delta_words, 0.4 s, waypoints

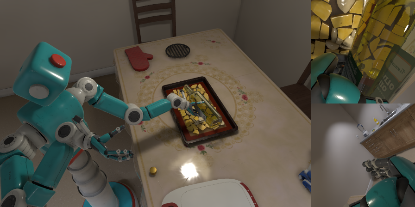R -109 459 316, 95 -12 29, 31 11 -95, 63, tips 10 -8 81, 14 69 82, 3 70 83, -8 70 80, -19 69 68. L 173 803 730, 99 1 14, 0 -100 1, 58, tips 10 -1 83, 13 -70 81, 2 -67 83, -9 -68 81, -18 -68 68. Camera 1681, -5 72 69, 100 7 0

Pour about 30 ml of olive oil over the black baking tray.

R right 0 tipaway 0 L up 1 near 1 close 15t503454489i500530502m500516500r500506501
